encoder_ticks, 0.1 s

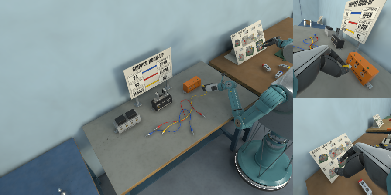R joints 19 52 1 133 19 -83 112, 521 -369 231, 74 35 -57, 43 -91 1, 15, tips 15 26 124, 15 68 125, 6 44 74. L joints 19 10 -20 115 -35 -83 114, 562 256 97, 81 -12 -58, -15 -99 0, 2, tips 18 -35 124, 16 -59 126, 7 -45 63. Torso joints 317. Base. Camera -304 1173 1301, 64 -29 -72, -53 -84 -14
2259,2638,2054,3566,2266,1108,3321,15,15,26,124,15,68,125,6,44,74,2265,2156,1826,3356,1645,1107,3348,2,18,-35,124,16,-59,126,7,-45,63,317,0,0,2048

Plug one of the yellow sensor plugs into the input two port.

2260,2638,2054,3566,2267,1108,3320,15,15,26,124,15,68,125,6,44,74,2314,2160,1795,3258,1606,1077,3446,0,18,-41,122,17,-53,123,7,-45,64,317,0,0,2048
